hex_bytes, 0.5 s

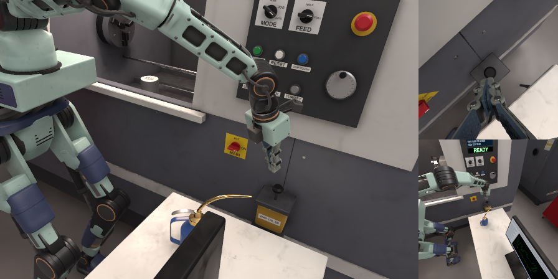R 210 460 686, 31 93 22, 56 0 -83, 0. Camera 612, 3 50 87, 100 -7 0

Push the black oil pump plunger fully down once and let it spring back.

8C2816943834819797FFF
